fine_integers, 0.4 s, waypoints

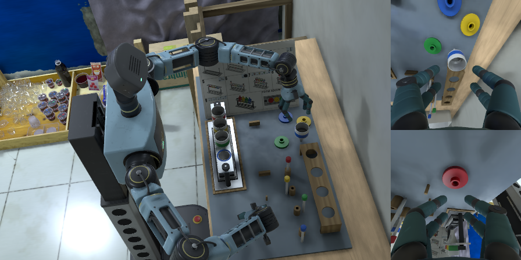R 394 -227 87, -14 51 -85, -97 -25 1, 30, tips 18 -23 131, 19 23 131, -19 24 131, -19 -24 131. L 632 144 172, 16 -30 -94, 98 19 11, 57, tips 18 37 131, 19 -37 131, -19 -37 131, -19 36 131. Base. Camera 335 -988 1601, -6 62 -79, 99 -8 -14
39383,-22724,8747,-21658,16798,6205,3023,1850,-2328,13147,1857,2316,13138,-1857,2353,13101,-1857,-2354,13134,63169,14427,17155,18061,21497,-1857,5746,1843,3707,13062,1857,-3658,13094,-1857,-3663,13113,-1857,3645,13079,0,0,0

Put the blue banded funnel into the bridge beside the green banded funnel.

39382,-22720,8748,-21658,16797,6205,3061,1850,-2343,13148,1857,2351,13146,-1857,2316,13135,-1857,-2336,13145,64708,12378,16001,14483,23926,-2747,5797,1843,3729,13064,1857,-3695,13096,-1857,-3699,13114,-1857,3680,13081,0,4,0
